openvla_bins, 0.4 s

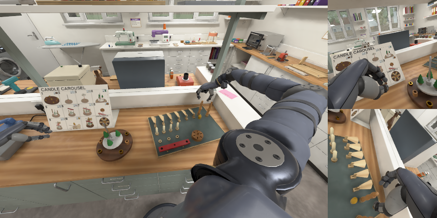R 272 -73 760, 0 74 68, -86 -34 37, 43, tips 15 18 124, 23 75 125, 6 76 125, -10 41 66, -22 39 60. L -534 113 504, 53 33 78, 0 92 -39, 5, tips 15 -37 125, 21 -57 126, 4 -57 126, -12 -57 122, -28 -60 109. Base. Head -41 43. Camera 638, 0 -73 -68

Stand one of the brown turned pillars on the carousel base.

128 135 136 127 129 130 94 128 132 128 128 125 128 128 125 128 128 128 128 128 128 128 128 128 128 128 128 128 14 128 128 128 128 128 128 128 128 128 128 128 128 128 128 128 128 128 128 128 128
